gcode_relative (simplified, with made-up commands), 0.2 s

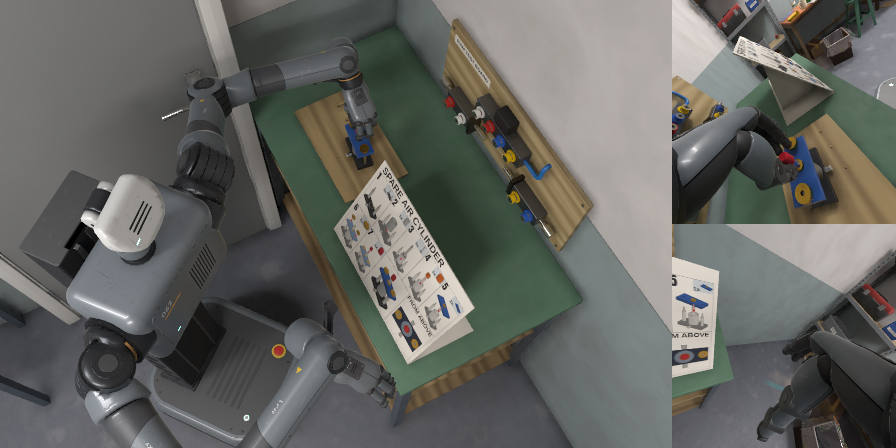R 505 2 296, 0 0 -100, 100 0 0, 96, tips 17 -13 122, 29 106 124, 6 107 125, -18 107 121. L 214 639 142, 0 0 -100, -80 60 0, 24, tips 17 -26 124, 25 -67 125, 6 -67 125, -13 -40 66. Camera 621 -265 1745, -20 35 -91, 91 41 -4

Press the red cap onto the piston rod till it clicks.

T2 G91 G1 X0.0 Y0.2 Z9.8 A0.0 B0.0 C0.0 S24.6
